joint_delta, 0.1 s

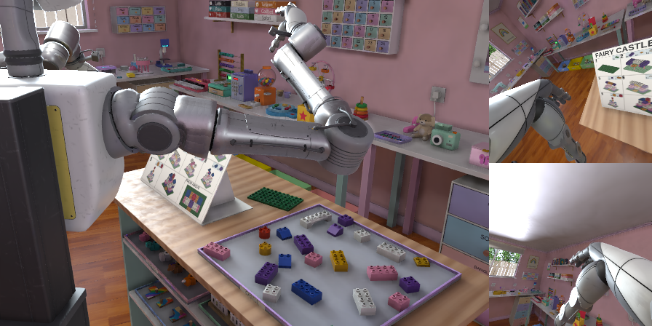R joints 19 77 4 113 43 -21 66, 666 -443 534, 77 49 -40, 55 -21 81, 104, tips 9 -10 133, 25 112 135, 7 113 135, -11 113 131. L joints 77 55 -56 137 62 -102 92, 552 107 315, 0 0 -100, -100 0 0, 104, tips 9 10 133, 25 -112 135, 6 -113 135, -11 -113 131. Torso joints 715. Base. Camera -726 -490 634, 93 10 -36, 10 -99 0

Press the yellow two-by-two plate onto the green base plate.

R400504578485487676459500i500500500m500500500r500500500 L501500500500500499500500 B500500500
